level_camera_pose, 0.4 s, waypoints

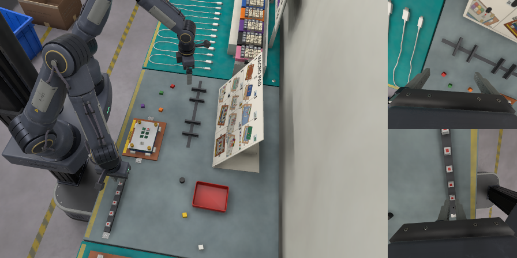R -261 1049 431, 0 100 0, -99 0 16, 13. L -9 985 920, 1 100 0, 18 -1 -98, 110. Base. Camera 1912, 2 85 53, 100 -2 0
R435762358500600500401500516013 L498746480501600500518499402110 B500500500

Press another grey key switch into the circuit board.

R435763358500600500401500516013
